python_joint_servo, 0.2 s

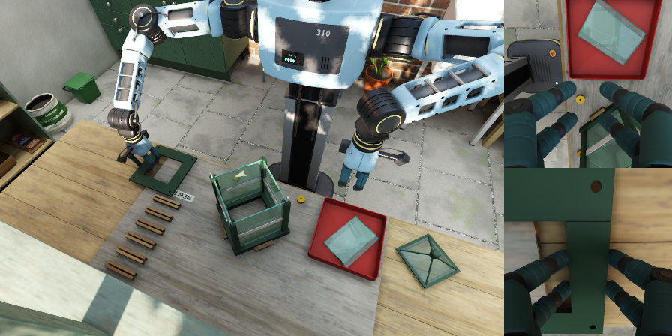R joints 90 77 -122 86 -89 58 -79, 415 -495 22, 0 -2 -100, -4 -100 2, 32, tips 19 -24 130, 19 24 131, -19 24 130, -19 -24 131. L joints 126 53 -124 120 -73 76 57, 408 195 231, 0 -1 -100, 100 -3 0, 22, tips 18 19 131, 19 -19 131, -19 -19 131, -19 19 131. Torso joints 773. Camera 846 125 810, -54 -25 -80, -35 93 -5
right.servo_j([1.572, 1.348, -2.138, 1.505, -1.552, 1.010, -1.378])
right.gripper.move(0.032)
right.move_thumb(0.019, -0.024, 0.130)
right.move_index(0.019, 0.024, 0.131)
right.move_middle(-0.019, 0.024, 0.130)
right.move_ring(-0.019, -0.024, 0.131)
left.servo_j([2.203, 0.919, -2.168, 2.100, -1.281, 1.322, 1.002])
left.gripper.move(0.022)
left.move_thumb(0.018, 0.019, 0.131)
left.move_index(0.019, -0.019, 0.131)
left.move_middle(-0.019, -0.019, 0.131)
left.move_ring(-0.019, 0.019, 0.131)
torso.move(0.773)

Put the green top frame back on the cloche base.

right.servo_j([1.614, 1.396, -2.108, 1.540, -1.545, 1.075, -1.401])
right.gripper.move(0.017)
right.move_thumb(0.019, -0.004, 0.123)
right.move_index(0.019, -0.006, 0.117)
right.move_middle(-0.019, -0.006, 0.118)
right.move_ring(-0.019, 0.006, 0.118)
left.servo_j([2.203, 0.921, -2.169, 2.103, -1.282, 1.322, 1.002])
left.gripper.move(0.023)
left.move_index(0.019, -0.020, 0.131)
